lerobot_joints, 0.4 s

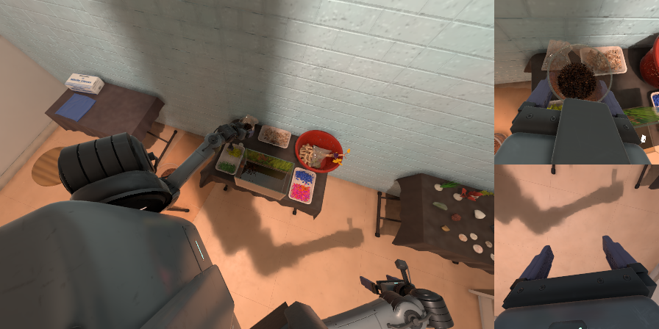R joints 18 3 16 78 6 -93 95, 533 -377 223, 7 2 -100, 89 -46 5, 94. L joints -15 7 26 97 -11 -41 17, 444 505 200, 64 29 -71, 42 -91 0, 80. Torso joints 372. Base. Camera 188 48 997, 18 31 -93, 86 -51 0
{"right_j1.pos": 18.2, "right_j2.pos": 3.2, "right_j3.pos": 15.8, "right_j4.pos": 78.3, "right_j5.pos": 6.4, "right_j6.pos": -93.3, "right_j7.pos": 94.8, "right_grip.pos": 100, "left_j1.pos": -14.7, "left_j2.pos": 7.2, "left_j3.pos": 25.9, "left_j4.pos": 97.0, "left_j5.pos": -11.1, "left_j6.pos": -40.5, "left_j7.pos": 17.1, "left_grip.pos": 85, "t1.pos": 371.6, "forward.pos": 0.0, "left.pos": 0.0, "turn_left.pos": 0.0}

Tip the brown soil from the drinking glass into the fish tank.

{"right_j1.pos": 18.2, "right_j2.pos": 3.2, "right_j3.pos": 15.8, "right_j4.pos": 78.3, "right_j5.pos": 6.4, "right_j6.pos": -93.3, "right_j7.pos": 94.8, "right_grip.pos": 100, "left_j1.pos": -19.0, "left_j2.pos": 3.6, "left_j3.pos": 18.5, "left_j4.pos": 110.4, "left_j5.pos": -5.0, "left_j6.pos": -48.3, "left_j7.pos": 13.3, "left_grip.pos": 75, "t1.pos": 371.7, "forward.pos": 0.0, "left.pos": 0.0, "turn_left.pos": 0.0}
